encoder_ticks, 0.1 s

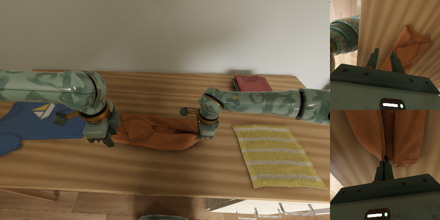R joints 86 31 -105 100 -128 85 -43, 449 -128 839, 0 1 -100, 100 1 0, 3. L joints 101 51 -104 131 114 -96 25, 359 191 952, -1 0 -100, 100 10 -1, 34. Torso joints 326. Base. Head 3 50. Camera 148 4 1358, 64 3 -77, 5 -100 0
3030,2404,856,3190,592,3014,1564,3,3196,2627,869,3540,3347,954,2331,34,326,0,0,2048,2083,2616

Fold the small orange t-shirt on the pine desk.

3055,2412,861,3218,604,3038,1566,3,3196,2627,869,3540,3347,954,2331,34,326,0,0,2048,2083,2617
